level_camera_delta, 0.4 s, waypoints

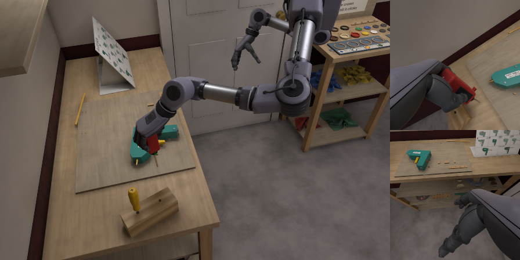R 221 796 1312, 26 82 -51, -91 39 16, 96, tips 15 -12 123, 26 105 124, 5 106 125, -16 106 122, -40 102 103. L -171 724 737, 0 100 7, 96 -2 28, 34, tips 26 -25 123, 23 -76 125, 5 -72 125, -12 -66 122, -32 -66 109. Base. Camera 1846, -2 68 73, 100 4 0

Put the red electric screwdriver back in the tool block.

R500500500500500500500 L517516393487466504485t502446465i497539486m500519492r500500500l500500500 B500500500
